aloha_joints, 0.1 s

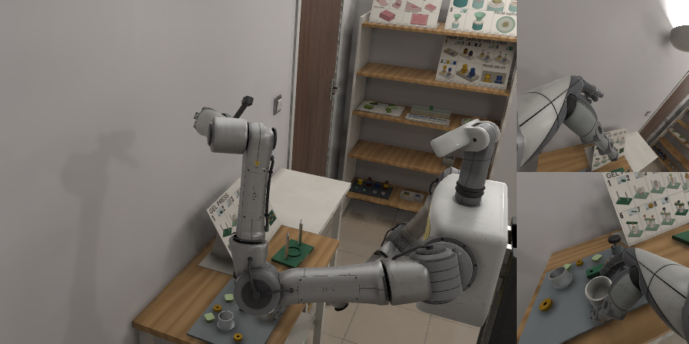R joints 18 32 -64 95 -30 -50 145, 593 -73 45, 43 62 -66, 82 -58 -1, 72, tips 11 7 134, 26 95 135, 6 95 135, -11 44 71. L joints 71 35 3 105 74 -87 73, 651 110 767, -4 -89 -45, -98 13 -16, 104, tips 9 10 133, 25 -112 135, 7 -113 135, -11 -113 131. Torso joints 857. Base. Camera 101 1242 1252, 34 -83 -44, -92 -39 3
[1.239, 0.615, 0.049, 1.833, 1.297, -1.523, 1.279, 1.00, 0.009, 0.010, 0.133, 0.025, -0.112, 0.135, 0.007, -0.113, 0.135, -0.011, -0.113, 0.131, 0.318, 0.552, -1.112, 1.656, -0.515, -0.867, 2.524, 0.69, 0.011, 0.007, 0.134, 0.026, 0.095, 0.135, 0.006, 0.095, 0.135, -0.011, 0.044, 0.071, 0.857, 0.000, 0.000, 0.000]

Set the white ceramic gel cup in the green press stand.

[1.240, 0.615, 0.049, 1.832, 1.298, -1.523, 1.280, 1.00, 0.009, 0.010, 0.133, 0.025, -0.112, 0.135, 0.007, -0.113, 0.135, -0.011, -0.113, 0.131, 0.321, 0.541, -1.114, 1.638, -0.519, -0.864, 2.527, 0.56, 0.012, 0.015, 0.134, 0.026, 0.086, 0.135, 0.006, 0.086, 0.135, -0.011, 0.044, 0.071, 0.856, 0.000, 0.000, 0.000]
